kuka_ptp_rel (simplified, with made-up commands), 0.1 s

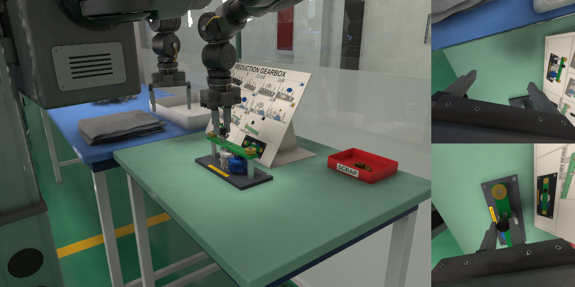R joints 94 0 -111 100 -69 1 -76, 443 -12 921, -1 -1 -100, 100 -9 -1, 25. L joints 105 35 -126 123 -61 -3 -129, 434 258 947, 0 0 -100, 85 -53 0, 110. Torso joints 794. Base. Camera -143 -775 1220, 56 76 -33, 80 -60 -5

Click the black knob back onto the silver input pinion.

R: PTP_REL {A1 -0.08, A2 -0.14, A3 -0.06, A4 -0.32, A5 0.06, A6 0.02, A7 -0.16}
R: GRIP(0.9)
L: PTP_REL {A1 0.02, A2 -0.01, A3 0.01, A4 0.06, A5 -0.01, A6 -0.02, A7 0.06}
